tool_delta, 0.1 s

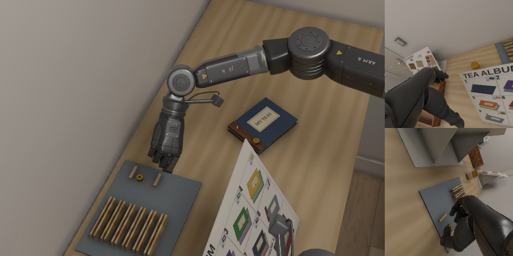R -97 1056 754, -34 94 4, 2 5 -100, 15, tips 17 26 106, 17 68 107, 6 44 74, -10 40 66, -22 39 60. L 31 798 240, 0 100 0, 99 0 13, 96, tips 15 12 123, 21 -106 124, 4 -106 125, -13 -107 122, -28 -104 102. Base. Camera 1116, -2 78 63, 100 2 0

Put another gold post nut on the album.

R470511516511495535501t500500500i500500500m500500500r500500499l500500499 L500500500 B500500500
